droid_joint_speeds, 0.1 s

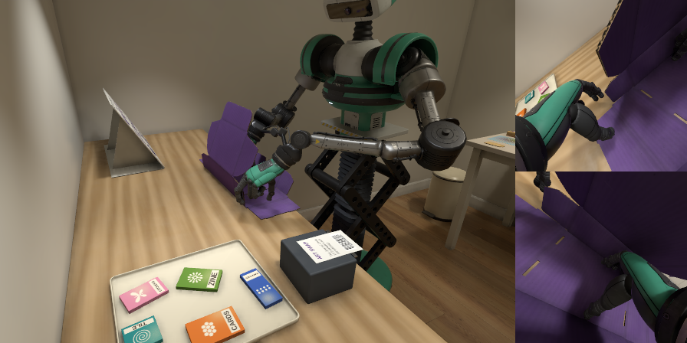R joints 24 25 -45 112 6 -81 47, 460 -63 18, 0 0 -100, 100 6 0, 96, tips 15 -12 123, 21 105 125, 4 106 125, -13 107 121, -28 103 103. L joints 36 52 -48 108 41 -53 39, 510 162 43, 1 -17 -99, -98 21 -5, 67, tips 15 -6 124, 23 -88 125, 6 -88 125, -10 -40 66, -22 -39 60. Torso joints 294. Base. Camera 857 893 475, -40 -83 -39, -90 43 1

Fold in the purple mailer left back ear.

[-0.01, 0.00, 0.00, -0.07, 0.00, 0.07, -0.01, 0.00, 0.000, 0.000, 0.000, 0.000, 0.000, 0.000, 0.000, 0.000, 0.000, 0.000, 0.000, 0.000, 0.000, 0.000, 0.000, 0.01, -0.18, -0.07, -0.11, -0.15, -0.02, 0.04, 0.30, 0.000, 0.000, 0.000, 0.000, 0.000, 0.000, 0.000, 0.000, 0.000, 0.000, 0.000, 0.000, 0.000, 0.000, 0.000, 0.000, 0.000, 0.000, 0.00]
